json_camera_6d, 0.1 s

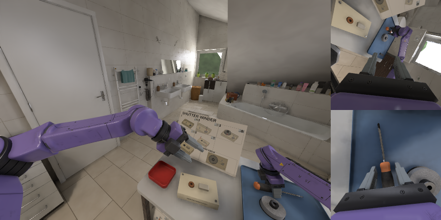R 530 390 545, 35 90 27, -24 36 -90, 51. L 95 145 374, 79 56 25, 62 -74 -27, 47. Base. Camera 589, 0 -93 -38
{"right": {"position": [0.530, 0.390, 0.545], "rotation": [0.907, -0.250, -0.340, -0.238, 0.364, -0.900], "gripper": 0.051}, "left": {"position": [0.095, 0.145, 0.374], "rotation": [-0.034, -0.372, 0.928, 0.616, -0.739, -0.273], "gripper": 0.047}, "base": [0.000, 0.000, 0.000]}

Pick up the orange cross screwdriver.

{"right": {"position": [0.530, 0.391, 0.545], "rotation": [0.907, -0.249, -0.340, -0.237, 0.366, -0.900], "gripper": 0.051}, "left": {"position": [0.095, 0.145, 0.373], "rotation": [-0.035, -0.374, 0.927, 0.617, -0.738, -0.274], "gripper": 0.047}, "base": [0.000, 0.000, 0.000]}
